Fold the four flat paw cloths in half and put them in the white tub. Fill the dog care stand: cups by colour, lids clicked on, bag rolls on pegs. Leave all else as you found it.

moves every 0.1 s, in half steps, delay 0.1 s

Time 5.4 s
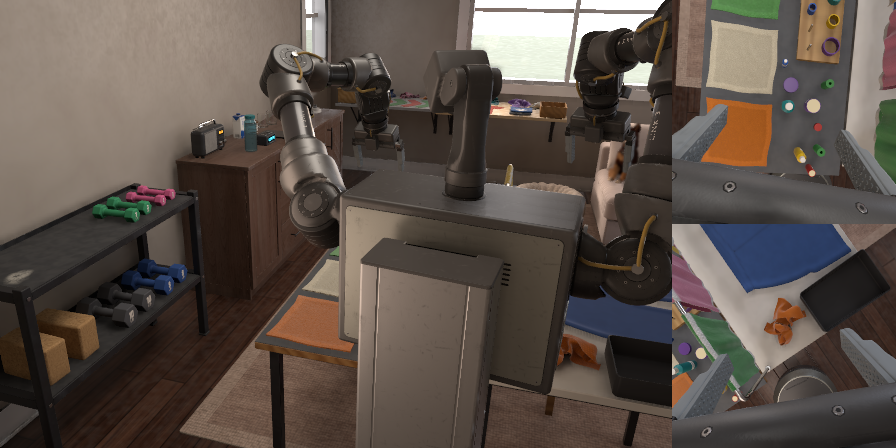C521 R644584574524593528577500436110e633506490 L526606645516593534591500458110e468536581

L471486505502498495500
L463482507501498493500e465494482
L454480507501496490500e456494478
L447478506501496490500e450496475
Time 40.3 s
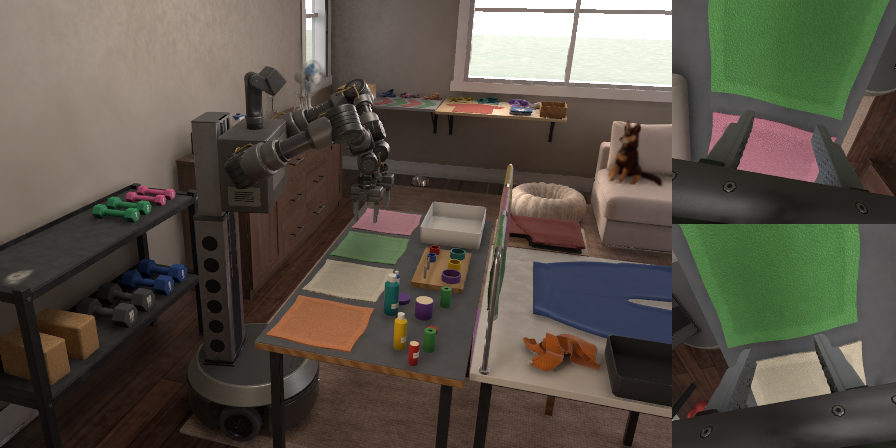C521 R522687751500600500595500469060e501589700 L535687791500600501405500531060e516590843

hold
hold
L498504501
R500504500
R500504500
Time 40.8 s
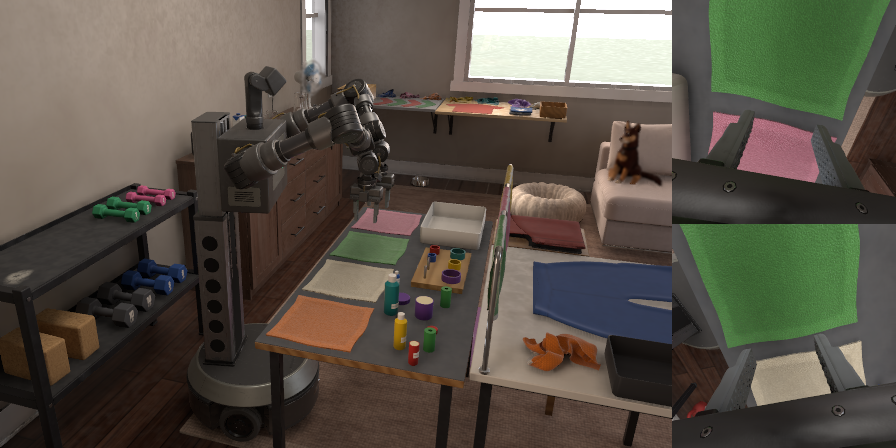C521 R522687751500600500595500469060e501589700 L535687791500600501405500531060e516590843

hold
hold
R500518500500500500497 L499518498
R502538499500500500496 L500538496500500500496
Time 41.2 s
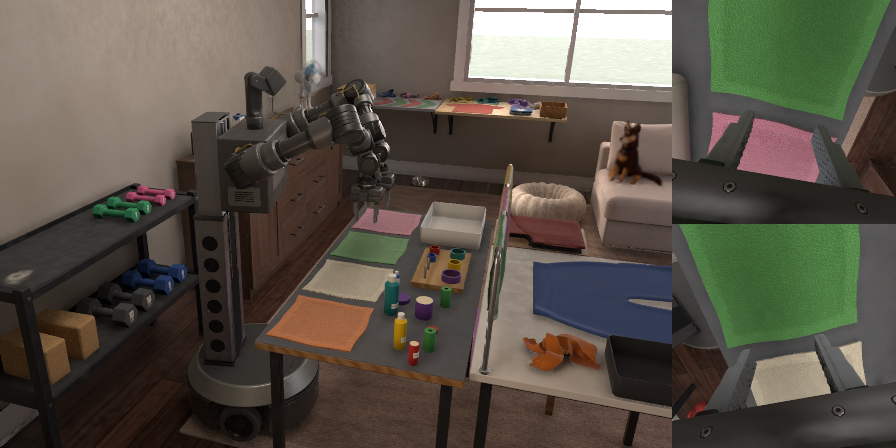C521 R522687751500600500595500469060e501589700 L535687792500600500405500531060e516590843

R502558499 L502560495
R504568498500500500497 L503568494500500500494
R504574498e519540510 L501574493e515540485
R502574499499500498497 L500572491499500498497e514540483
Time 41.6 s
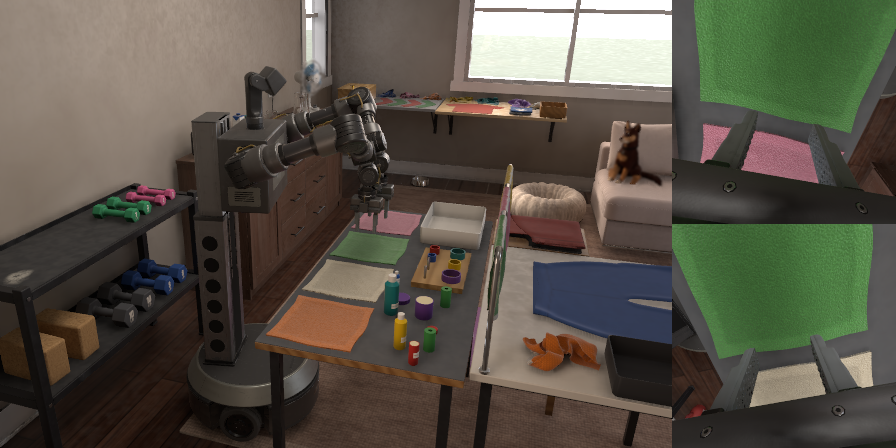C521 R523699751499600500595501469053e504597701 L536699790500600501405499531054e519597841

R502574499 L501574493e513542486
R503570501 L501570493e511542483
R502558499 L500558496
R502542499 L501542497
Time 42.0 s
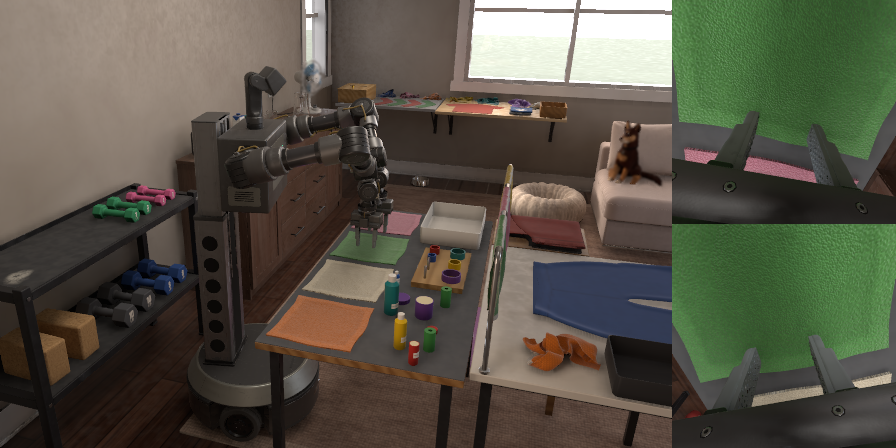C521 R523713750500600500595500469050e508607703 L536714789500600501405500531051e522607837

R500528500 L499528498
R498520501 L497522499
R500516500 L500514500
R500512500 L501512502
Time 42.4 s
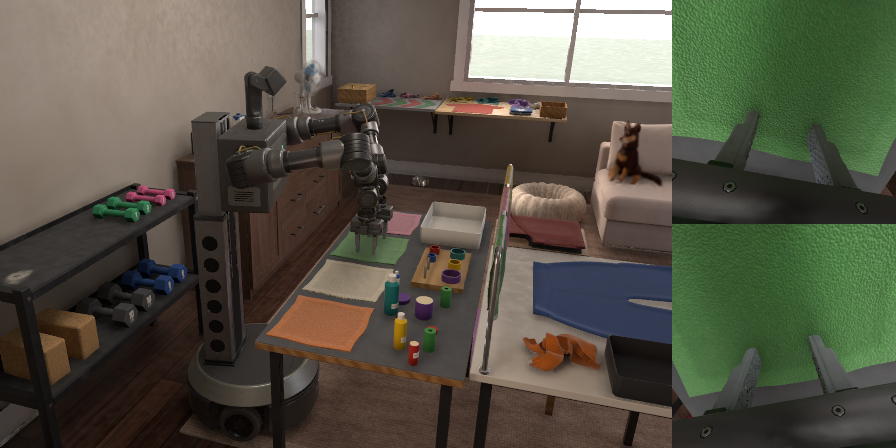C521 R523719750500600500595500469050e510612704 L536719789500600500405500531051e523612836

hold
L500504500
R500502500
hold
hold
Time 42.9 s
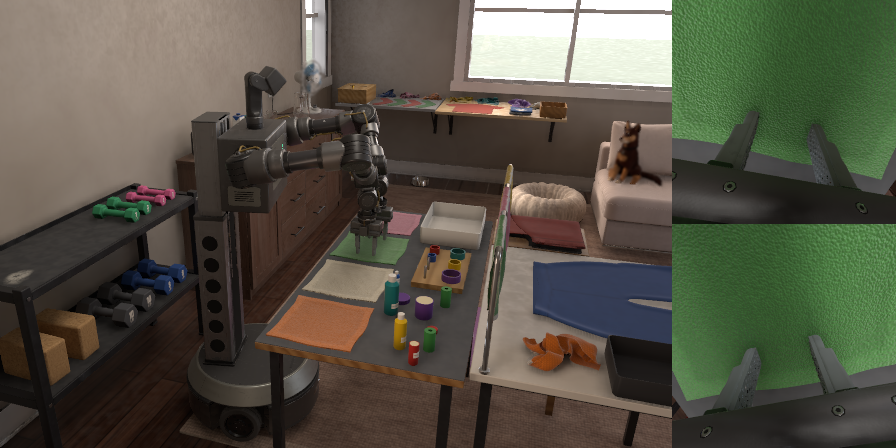C521 R523720750500600500595500469050e510613704 L536720789500600500405500531051e523613836

R500506500 L500506500
R500510500 L500510500
R500512500 L500512500
R500510500 L500510500500500500497
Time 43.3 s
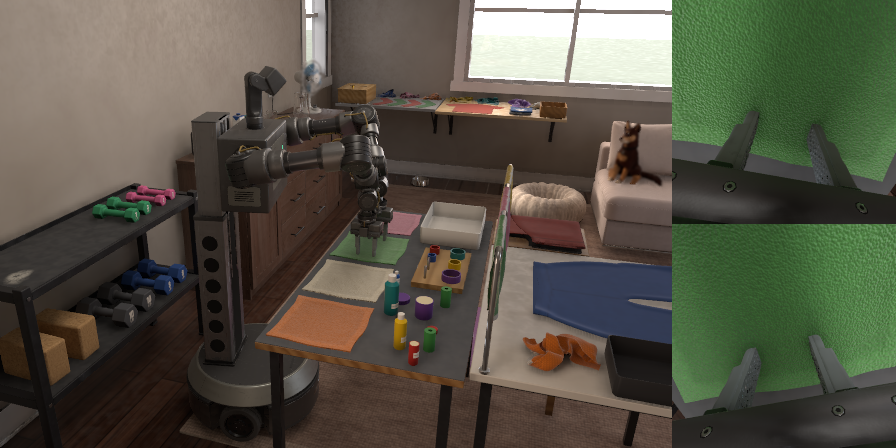C521 R523721750500600500595500469050e510614704 L536721789500600500405500531051e523614836

R500508500 L500510500
hold
R500508500 L500510500
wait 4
R500508500501500502494 L500510500501500502495
hold
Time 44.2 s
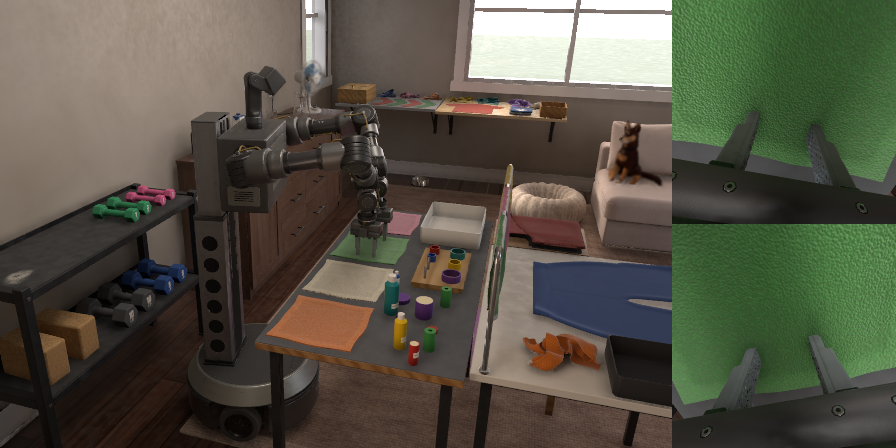C521 R523721750500600500595500469050e510614704 L536721789501600500405500531049e524614836

hold
hold
R500508500500500500493 L500510500498500501493
hold
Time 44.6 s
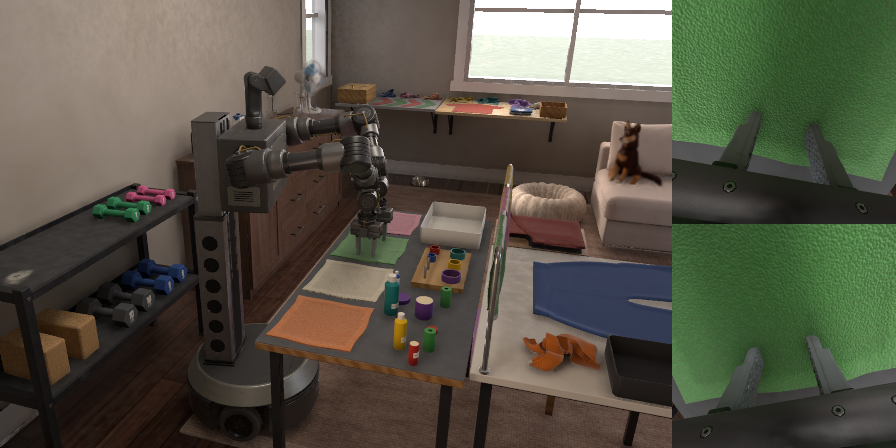C521 R523721750500600500595500469046e510614704 L536721789500600501405500531046e523614835

hold
hold
R500508500500500500494 L500510500500500500493
hold
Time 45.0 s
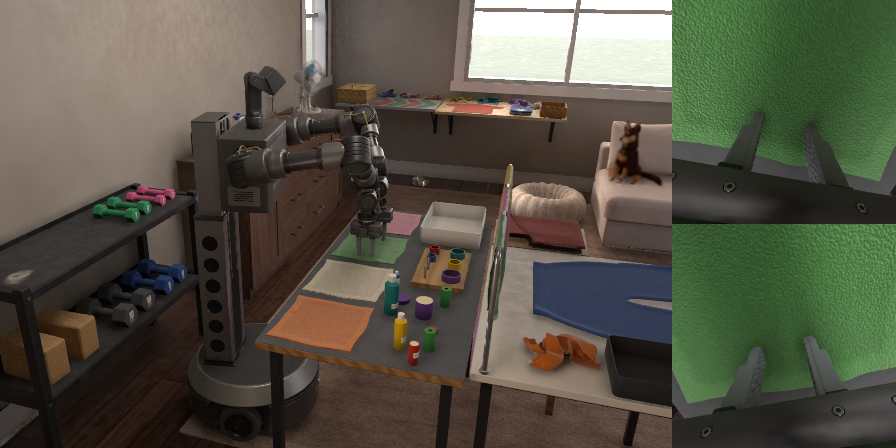C521 R523721750500600500595500469040e510614704 L536721789500600500405500531041e524614836

hold
hold
R502508499500500500494 L500510500501500502493
hold
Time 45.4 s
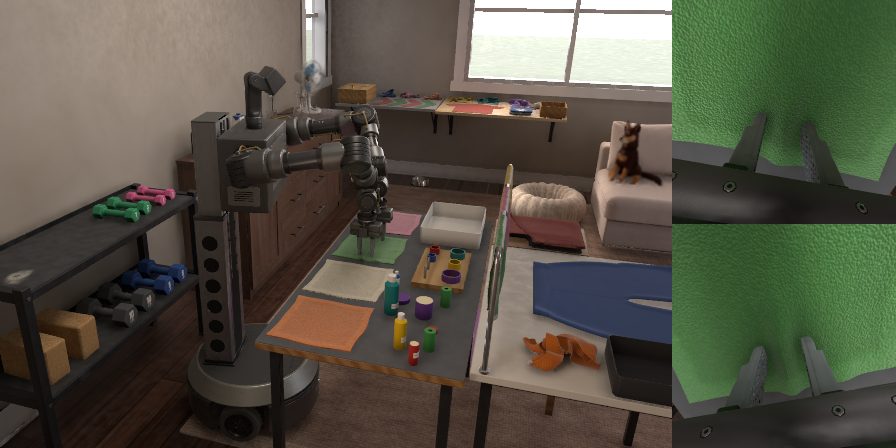C521 R523721751500600500595500469031e510614704 L536721789500600500405500531031e524614836

hold
hold
R502508499500500500493 L498510501500502500494
hold
hold
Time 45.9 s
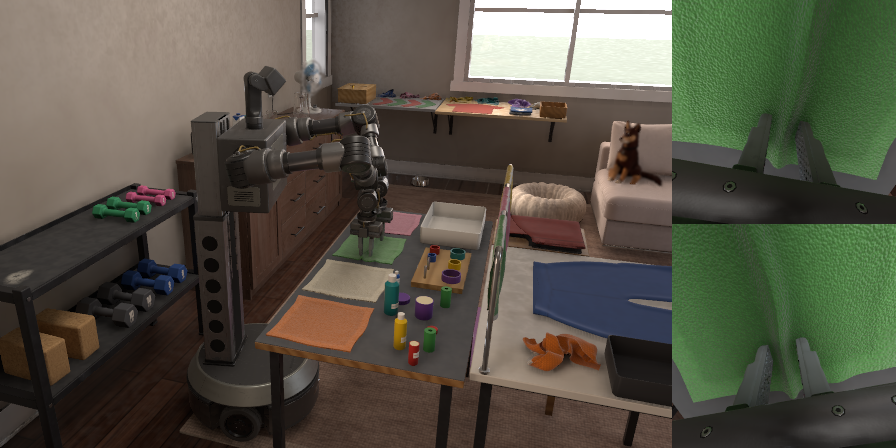C521 R523721751500600500595500469025e510614704 L536721788500600500405500531026e524614836

hold
R502508499498500501494 L501510502501500502493
hold
hold
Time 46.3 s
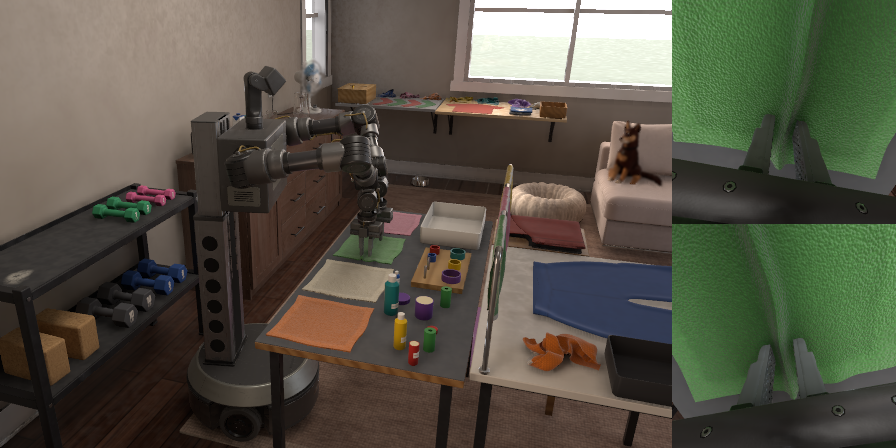C521 R523721751500600500595500469021e510614704 L536721788500600500405500531020e524614836

hold
R502508499500500500493 L501510502500500500494
hold
hold
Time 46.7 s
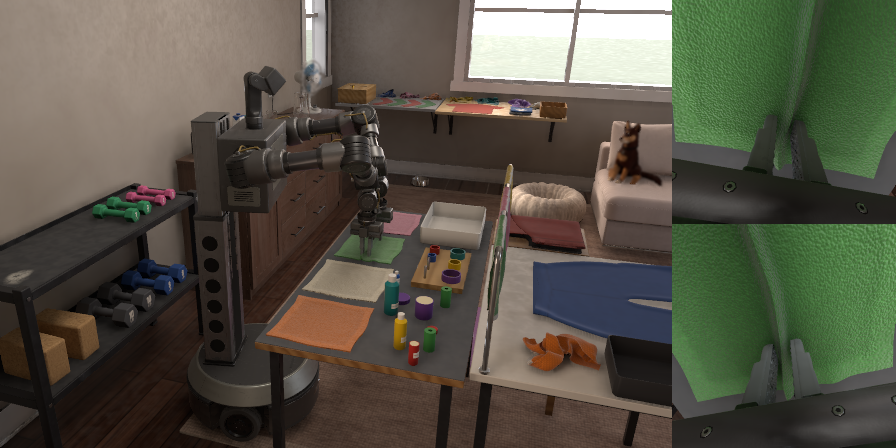C521 R523721751500600500595500469015e510614704 L536721788500600500405500531016e524614836

hold
R499508498501500502492 L499510503501500502492
R499508498501500502492 L499510503501500502492
R502508499
hold
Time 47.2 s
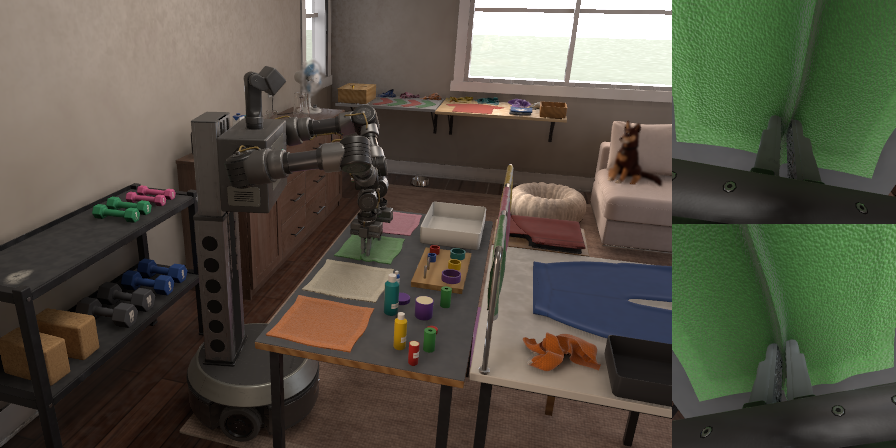C521 R523721751500600500595500469007e510614704 L536721789500600500405500531008e524614836

hold
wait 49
R502498499 L501500502
R502486499 L500488500
R502472499 L500474500
